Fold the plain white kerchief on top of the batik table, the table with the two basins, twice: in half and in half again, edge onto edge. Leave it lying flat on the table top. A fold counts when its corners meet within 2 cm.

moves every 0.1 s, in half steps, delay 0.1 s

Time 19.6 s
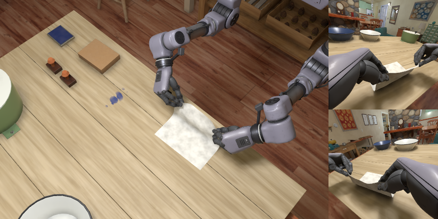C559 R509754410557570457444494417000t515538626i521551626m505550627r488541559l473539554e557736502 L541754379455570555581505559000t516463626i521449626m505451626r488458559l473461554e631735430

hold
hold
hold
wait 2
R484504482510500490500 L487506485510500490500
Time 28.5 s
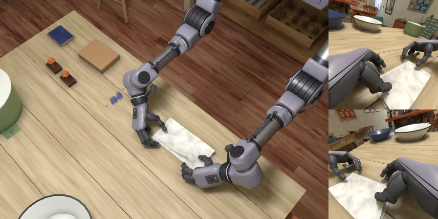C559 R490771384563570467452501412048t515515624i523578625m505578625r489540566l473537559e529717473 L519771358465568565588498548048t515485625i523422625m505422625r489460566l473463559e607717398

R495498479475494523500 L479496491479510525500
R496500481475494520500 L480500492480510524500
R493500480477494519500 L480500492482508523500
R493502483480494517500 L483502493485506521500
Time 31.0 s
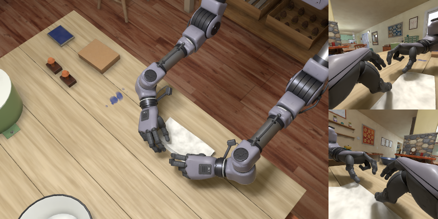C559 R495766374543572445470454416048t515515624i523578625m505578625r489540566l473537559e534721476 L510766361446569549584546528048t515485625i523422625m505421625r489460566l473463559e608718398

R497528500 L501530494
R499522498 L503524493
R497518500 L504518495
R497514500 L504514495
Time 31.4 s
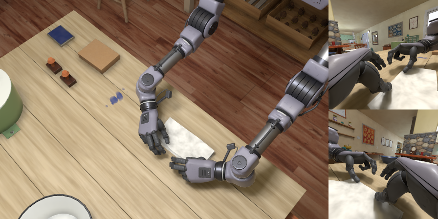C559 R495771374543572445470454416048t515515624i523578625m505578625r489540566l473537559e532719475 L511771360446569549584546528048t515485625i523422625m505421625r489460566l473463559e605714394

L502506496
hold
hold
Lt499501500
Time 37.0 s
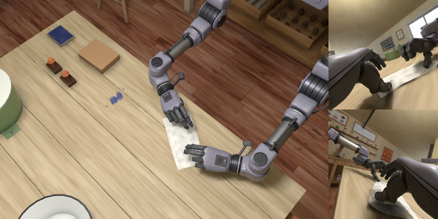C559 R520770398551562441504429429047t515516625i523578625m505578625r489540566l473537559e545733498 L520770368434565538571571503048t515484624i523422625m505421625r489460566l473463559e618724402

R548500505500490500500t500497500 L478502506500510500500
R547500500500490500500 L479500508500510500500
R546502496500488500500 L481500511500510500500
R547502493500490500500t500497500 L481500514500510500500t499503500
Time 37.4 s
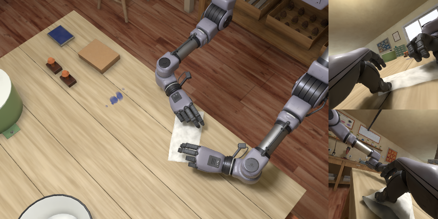C559 R529770399555563445510429430047t515516624i523578625m505578625r489540566l473537559e551734497 L516770369436564542570571498047t515484625i523422625m505421625r489460566l473463559e611719397

R546502491500490500500 L483502517500510500500
R547502490499490498500t500496500 L485502521500510500500t499503500
R545502487499490498500 L488500524500510500500
R541502485500490500500 L490500524500510500500
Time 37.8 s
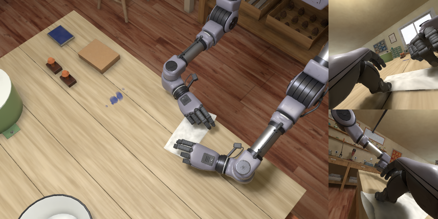C559 R539770397559562448514429431047t515516624i523578625m505578625r489540566l473537559e556734494 L513770373440564547570571493048t515484624i523422625m505421625r489460566l473463559e605714394

R533502488500492500500 L495502521
R525500490500494500500 L496502515500504500500
Rt500496500
hold
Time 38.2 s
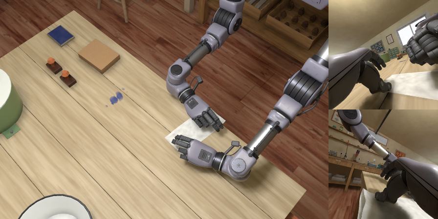C559 R544770395561563451518429432047t515516624i523578625m505578625r489540566l473537559e558733491 L512770376441565549570571490048t515484624i523422625m505421625r489460566l473463559e604713395

Lt499504500
Rt500496501
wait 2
R497502507 L504502499
R492504513 L506502498
R491504514 L508502497502500499500
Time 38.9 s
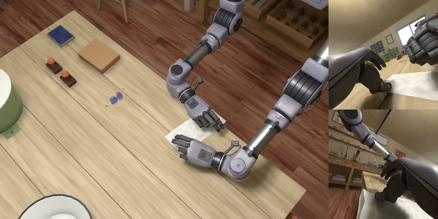C559 R543770395561563451518429432047t515516625i523578625m505578625r489540566l473537559e558734492 L512770376441564549570571490048t515484624i523422625m505421625r489460566l473463559e604713395

R493502510t500495500 L505500496
R495502506 L505500496
R498502504
hold
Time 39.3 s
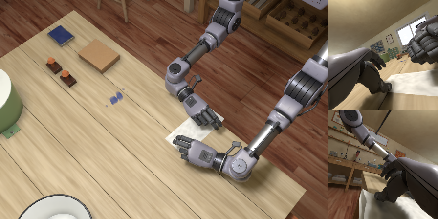C559 R542770397561562451518429432047t516516625i523578625m505578625r489540566l473537559e557734493 L513770376442565549570571491048t515485624i523422625m505421625r489460566l473463559e605713394

Rt499494500
hold
R500500503 L501498502
R500496503 L501496502
R500494503t499495500 L501494502
R498490501 L498490501
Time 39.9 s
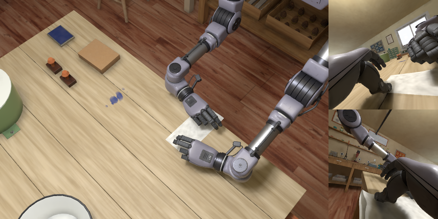C559 R542770397561563451518429432050t515513625i523578625m505578625r489540566l473537559e558734493 L513770376442565549570571491050t515486624i523422625m505421625r489460566l473463559e606715396

R499486498 L498486501t500499500
R498480501500502500500t500502500 L501482502t501498500
R497474512496510498500t500504500 L516474508501494504500t501497500
R494470529492518496500 L536472519503486508500
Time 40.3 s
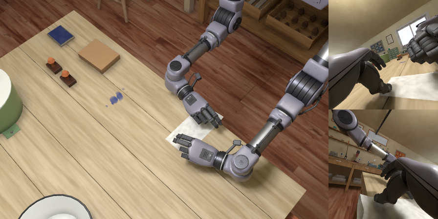C559 R542766397560563450517429431052t515511625i523578625m505578625r489540566l473537559e560735495 L513766376442564549570571491050t515486624i523422625m505421625r489460566l473463559e610720400

R493480555486530495500t500503500 L564480537506478515500
R489490567482538496500 L580490548509472519500
R487496574481544494500 L590496556510468520500
R487498571481542494500 L590498559510470520500
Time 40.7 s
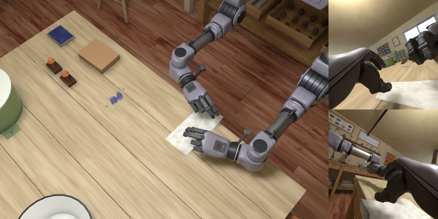C559 R539762407549555432500422437048t515515625i523578625m505579625r489540566l473537559e567737515 L526762383428557541563577504048t515485624i523422625m505421625r489460566l473463559e633734419

R494500556485532496500 L581500564507478517500
R499502540490520497500 L572502569504486512500
R507502530494510499500 L565502576502492506500
R512508523497504500500 L559506578
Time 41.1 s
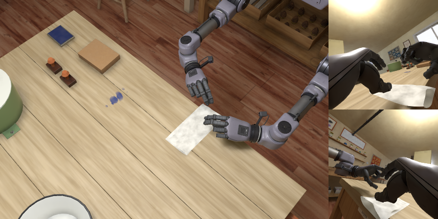C559 R538762418535548419486418445048t515515625i523578625m505579625r489540566l473537559e572736529 L542762396418548532554583516048t515485624i523422625m505421625r489460566l473463559e652737437

R510520517 L549520571
R508536511 L542538558
R505556506 L525556534
R500566500 L507568510
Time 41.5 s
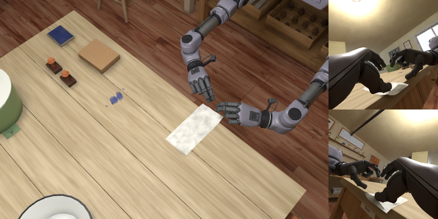C559 R540767421535547419486417446048t515515625i523578625m505579625r489540566l473537559e571735530 L551767410418547531554583517048t515485624i523422625m505421625r489460566l473463559e659735446

R487558489 L489558488
R480534482 L480532480
R484514485 L485514483
R495504494
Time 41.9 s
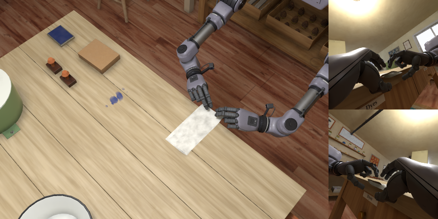C559 R537777419535546418486417446048t515515625i523578625m505579625r489540566l473537559e566736524 L549777408417547531553583517048t515485624i523422625m505421625r489460566l473463559e654736440

L501502502
R500500500
hold
hold
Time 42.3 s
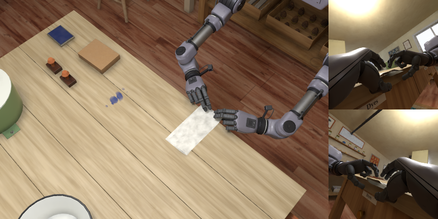C559 R537777419535547419486417446048t515515625i523578625m505579625r489540566l473537559e566736524 L549777408418547532554583517048t515485624i523422625m505421625r489460566l473463559e654736440

hold
R498500501
hold
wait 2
R486500491t500502500i500498500m500498500 L484502492t500498500i500502500m500501500
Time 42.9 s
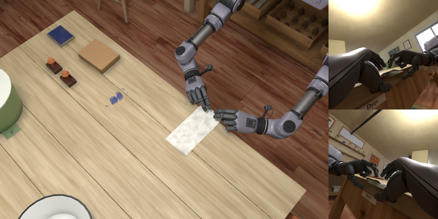C559 R537777419535547419486417446048t515515625i523578625m505579625r489540566l473537559e566736524 L549777408418547532554583517048t515485624i523422625m505421625r489460566l473463559e654736440

R471500484t500505500i500495500m500495500 L471502484t500495500i500505500m500505500
R471500484m500495500 L471500484
Rt500505500i500495500m500495500 Lt500496500i500505500m500505500
R504502502t500505500i500495500m500495500 Lt500496500i500505500m500504500
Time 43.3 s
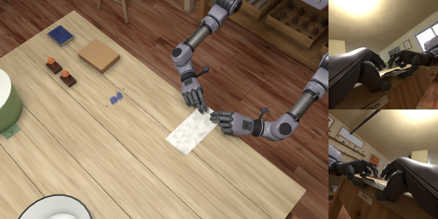C559 R532777416535547419486417446039t515519625i523573625m505574625r489540566l473537559e562737522 L544777405418547532553583517040t515481624i523426625m505426625r489460566l473463559e650737438

Rt500505500i500495500m500495500 Lt500496500m500504500
R501500502t500505500i500495500m500495500 L501498502t500496500i500504500m500504500
R502498503t500505500i500495500m500495500 Lt500496500i500504500m500504500
R505496504t500505500i500495500m500495500 L504496502t500496500i500504500m500504500
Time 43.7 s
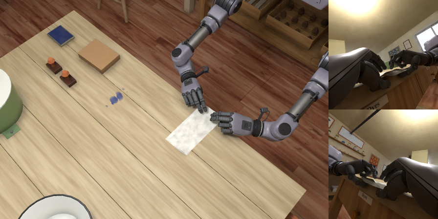C559 R533777417535547419486417446028t515525625i522567625m505568625r489540566l473537559e562737522 L545777406418547532554583517030t515476624i522431625m505431625r489460566l473463559e650737438

R504492502t500505500i500495500m500495500 L502494503t500496500i500505500m500504500
R501492502t500505500i500495500m500495500 L502492503t500495500i500505500m500504500
R501494502t500505500i499495500m500495500 L502492503t500495500i500505500m500504500
R502496503t500505500i499495500m500495500 Lt500495500i500505500m500504500
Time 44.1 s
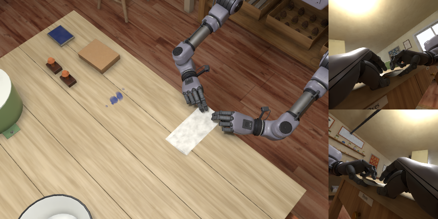C559 R534776417535547419486417446016t515531625i522561625m505562625r489540566l473537559e563737523 L546776406418547531554583516020t515471624i522437625m505436625r489460566l473463559e651737439

R504496502t500506500i499494500m500495500 L503498500t500496500i500505500m500504500
Rt500506500i499494500m500495500 L504500502t500495500i500505500m500505500
R501500502t500506500i499494500m500495500 L502500503t500495500i500505500m500505500
R502500503t500506500i499494500m500494500 L502500503t500495500i500505500m500505500
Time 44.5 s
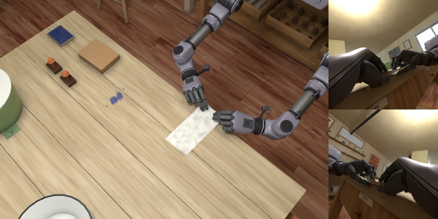C559 R534775418535547419486417446002t515537625i521555626m505555626r489540566l473537559e564736524 L546776407418547532554583517009t515466625i521443625m505441625r489460566l473463559e652737440

Rt500506500i499493499m500494500 L501498502t500495500i499505500m500505500
Rt500508499m500494499 L501498502t500495500i499506500m500505500
R500496500502500499500t500506498m500497498 L499496498502500499500t500495500i499506499m500505500
R494480492510500490500t501513496i499492497m500494497r500500498l500500499 L493482493510500490500t500493500m500505500
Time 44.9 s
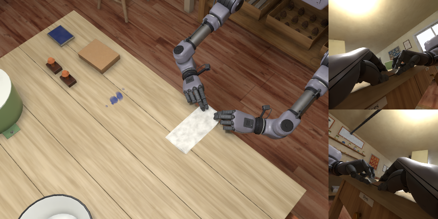C559 R535775418535547419486417446000t514538626i521552626m505552627r489540566l473537559e564736524 L546775407418547532554583517000t515462625i521447626m505446626r489460566l473463559e652737440

R488464484520500480500r500500497l500500497 L485464486519500481500t500496499m500506499
R481454477527500476500 L479454481525500477500t500493498m500503499
R477454475528500474500r500500497 L476454478527500473500t501487496i499509497m500506497r500500498l500500498
R476456473527502473500r500500497l500500498 L475456476529500472500r500500497
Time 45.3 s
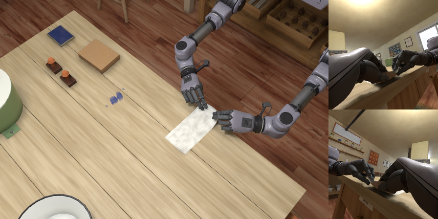C559 R532768415542553426475428435000t514538626i521552626m505552627r489540563l473537557e568737522 L544768404424553539564572527000t515463626i521448626m505448627r489460566l473463559e649737444

R477460475527502473500 L476462473529498472500l500500497
R477464475529500472500r500501498l500501498 L477464475529498472500r500500497
R477468475529500472500 L477468475529500472500r500500497l500500498
R473472473529500472500r500501499l500501499 L473472473529500472500l500499498
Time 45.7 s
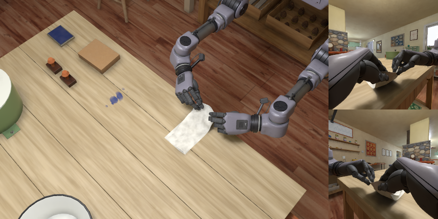C559 R528761411552558437463449422000t515538626i521552626m505552627r489541560l473538555e567737514 L539761400435558550576551540000t515462626i521448626m505448626r489460562l473463556e641737443

R473476470529500472500r500501499l500501499 L470478470529500472500r500499498
R469482468530500473500 L470482470530500473500
R469486468530500473500 L470484470528500474500r500499499l500499499
R470488470527500476500 L473488470526500474500r500499499
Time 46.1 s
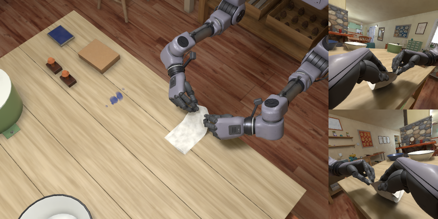C559 R522756405564558449456474414000t515538626i521552626m505552627r488542559l473539554e560736503 L534757394447557562584526548000t515462626i521448626m505448627r488459560l473462554e631736436

R475490476522502479500 L475490476521500478500
R487494485515502487500 L487494485514500485500
hold
hold
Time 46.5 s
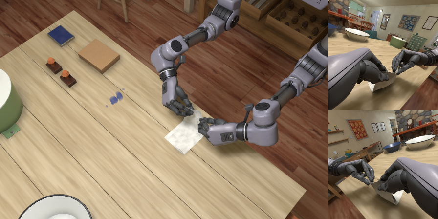C559 R518754401571556456453491412000t515538626i521552626m505552627r488542559l473539553e556735497 L530754390454555569586509550000t515462626i521448626m505448627r488458559l473461554e625734431

R501500502
L497500500
hold
L500500500
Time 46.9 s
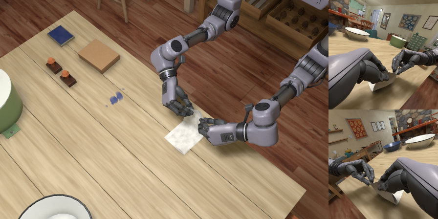C559 R519754401571556456453491412000t515538626i521552626m505552627r488542559l473539553e556735498 L530755390454555569586509550000t515462626i521448626m505448627r488458559l473461554e625734431

hold
hold
hold
hold
hold
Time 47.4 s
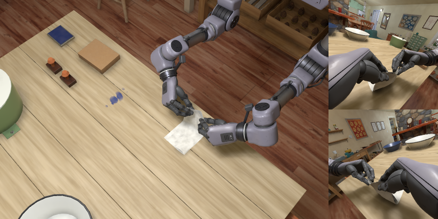C559 R519754401571556456453491412000t515538626i521552626m505552627r488542559l473539553e556735498 L530755390454556569586509550000t515462626i521448626m505448627r488458559l473461554e625734431

R487506489509500491500 L487506489509500491500
R475512479517500483500 L475512476519500481500
R465514469524498478500 L463512465524500478500
R464516467527500476500 L464516464525500477500
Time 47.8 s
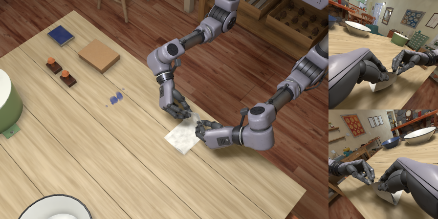C559 R515756397576552462453505412000t515538626i521552626m505552627r488542559l473539553e550732492 L526756386459552575586495550000t515462626i521448626m505448627r488458559l473461554e620732424

R465524469526500474500 L466524467526500474500
R464530471527500476500 L466530467526500474500
R466540470524500478500 L466540467522498476500
R469548471520500483500 L470548470518498480500
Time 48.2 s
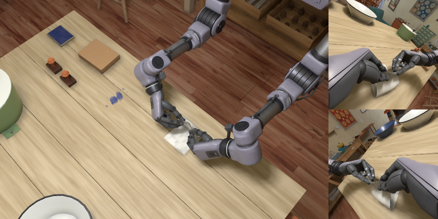C559 R508762392585544471456529415000t514538626i521552626m505552626r488542559l473539553e538725481 L519762380468544584583471547000t516462626i521448626m505448627r488458559l473461554e610725411

R475548476512502489500 L477548475511500487500
R480542482 L481540481
R489528491 L490528490
R496510495501500502500
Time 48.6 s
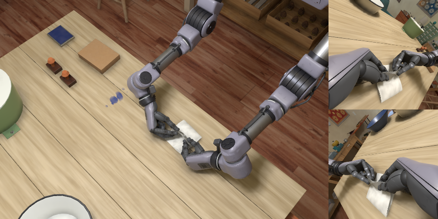C559 R504770388587541473457535417000t515538626i521552626m505552626r488542559l473539553e529718474 L515770376470541586582465545000t516462626i521448626m505448627r488458559l473461554e603717402

hold
hold
hold
hold
L500500500
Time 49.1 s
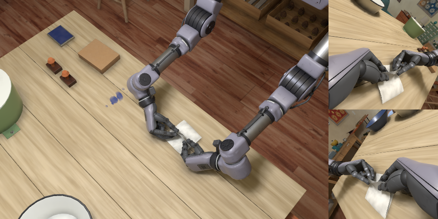C559 R504770388587541473457536417000t515538626i521552626m505552626r488542559l473539553e529718474 L516770376470541586582465546000t516462626i521448626m505448627r488458559l473461554e603717403

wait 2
R496502501 L496502498
R493504500502500499500 L493504497502500499500
R487504499t501512497 L490504497t500488497i499507498
R488506501502500499500t501511497i499493498m500495498 L493506497502500499500i499508497
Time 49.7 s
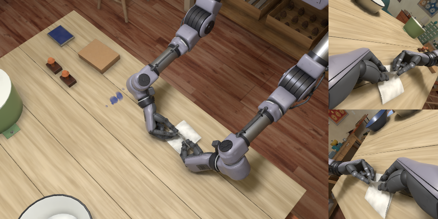C559 R503771387587541473458536417000t515538626i521552626m505552627r488542559l473539553e528716473 L514771375470541586581464545000t516462626i521448626m505448627r488458559l473461553e601715401

R491506501r500500501l500500501 L496506501502500499500t500487496
hold
Ri499492497l500500502
Rt501512496m500495497 L501504502503500500500
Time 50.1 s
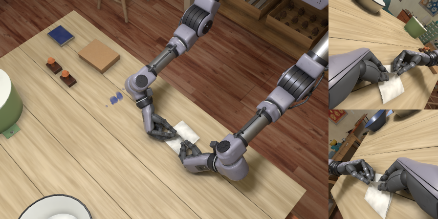C559 R502771387587542473457536417000t515538626i521552626m505551627r488542560l473538553e527715472 L514771375470542586581463546000t515463626i521449626m505448626r488458559l473461553e600714401

Rt501513496l500501501
Rr500500499
L502504503
Lt500487496
R501504504497500500500t501507498i500497499m500500499r500499501l500500501 L501504504501502504500t500492497i500501499m500500498r500501501l500500501
R502502503494500502500t500495499i501509501m500511500r500499504l500499504 L497502507497502507500t500504498i501489501m500490499r500501504l500500503
R501500502489498508500t500486498i502516500m500518499r500499506l500499503 L497500507491502511500t500513498i502481500m500482499r500502507l500501507
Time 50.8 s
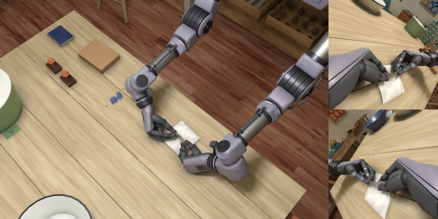C559 R502771387586542473457535417000t515538626i521552626m505552626r488541560l473538553e528716473 L513771375470542585581464546000t515463626i521449626m505448626r488459559l473462553e601715401

R500500500484498512500t500484499i502518500m500518499r500499505 L497498507487500517500t500515499i502480499m500482500r500501506
R500498497480500517500i501513499m500511500l500500503 L497498502484500519500i501487499m500489500l500500505
R499496498479500518500t500495500m500504500l500500505 L497498500482500520500l500500503
R498494494479500518500i500502499r500500501l500500504 L495494496481500521500t500501500
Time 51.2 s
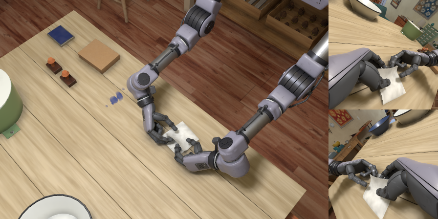C559 R502771387582548468454521414032t515523624i523570626m505571625r489540565l473537557e530720476 L512771375465548581584478549033t515477624i523429625m505429625r489460566l473462560e603719405

R493494493480500520500l500500502 L493494493479500522500l500500501
R490496490478500521500 L489496491479500522500l500500499
R489498488478500521500 L487498489478500521500
R488498487479500518500 L486500488481500519500
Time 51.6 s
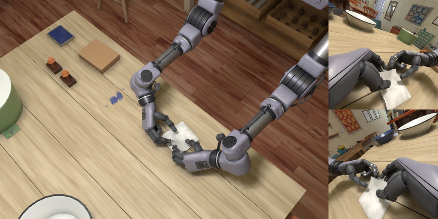C559 R500770385575553461453501412034t515523624i523571625m505571625r489540566l473538560e531721478 L510770374458553573586499551034t515477624i523429625m505429625r489460566l473463560e605720406

R487500485480500517500 L485500486483500517500
R485502486485500516500 L487502485485500516500
R489504488486500515500 L489504488483500515500
R491508491487500512500 L493508490487500512500
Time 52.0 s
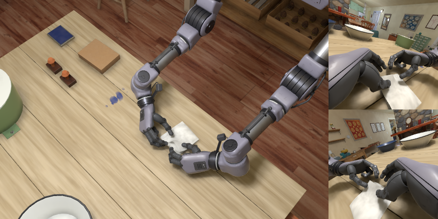C559 R497770382568557454454485413034t515523624i523571625m505571625r489540566l473538560e529719477 L507771371451556567585515550034t515477624i523429625m505429625r489460566l473463560e604719403

R491510494488502511500 L493510493488500511500
R492510496491502509500 L495510494491500509500
R496510498493500507500 L496508495493500507500
L499506498
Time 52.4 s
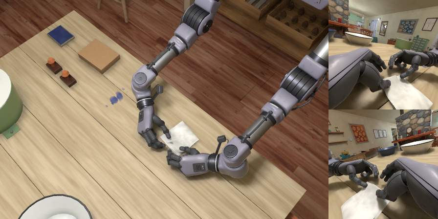C559 R495772380564558449455475414034t515523624i523571625m505571625r489540566l473537560e527717476 L506772369447558562584525548034t515477624i523429625m505429625r489460566l473463560e603716401

hold
R500500500
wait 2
R500498500 L500498500498500501500
R502494499 L500496500
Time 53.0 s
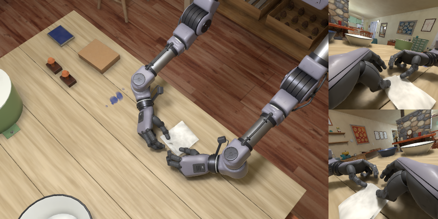C559 R495773380563558449455473415034t515523624i523571625m505571625r489540566l473537560e526717476 L506773369446558562584527548034t515477624i523429625m505429625r489460566l473463560e603716400

R502492499 L500492500
R500492500 L500490500
R500486500 L500486500
R500480503498500501500 L501482502
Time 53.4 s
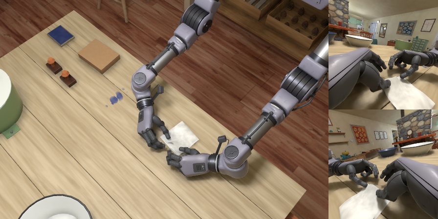C559 R495771380563558449455473415034t515523624i523571625m505571625r489540566l473537560e528718477 L506771369446558561584527548034t515477624i523429625m505429625r489460566l473463560e604718402

R499470508499498508500 L507470500493502500500
R496464515499496518500 L515462497483504500500
R494466526496492532500 L527466493467508502500
R491476536496488542500 L539476492457510502500
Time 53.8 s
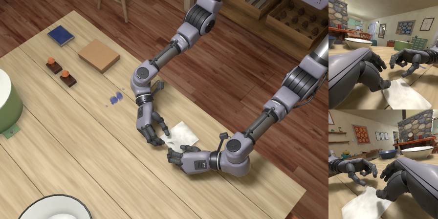C559 R494765382559563449460468414034t515523624i523571625m505571625r489540566l473537560e532723482 L508765368447563557584531544034t515477624i523429625m505429625r489460566l473463560e608723407

R489484543495488548500 L543484491452512502500
R491484541495488548500 L541486492452512502500
R493488537496490542500 L536488491457512502500
R493490527499492533500 L528492494467508502500
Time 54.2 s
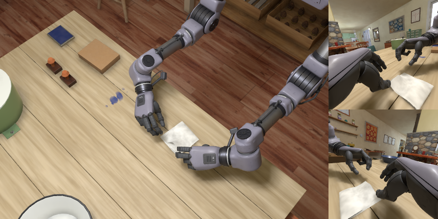C559 R491762391539578451480456413034t515523624i523571625m505571625r489540566l473537560e536728489 L517762366450578537587544524034t515477624i523429625m505429625r489460566l473463560e615727412

R496496515499494518500 L516494495481504501500
hold
hold
hold
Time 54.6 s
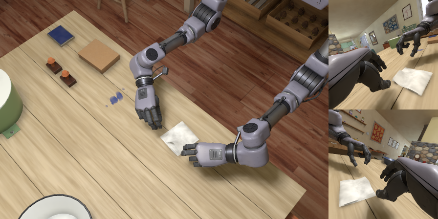C559 R491761393531582452488453413034t515523624i523571625m505571625r489540566l473537560e537729491 L520761365450582529587547516034t515477624i523429625m505429625r489460566l473463560e617728414

R515502479500500497500
R533506456504500495500
R549508435504500492500
R551510431503502493500
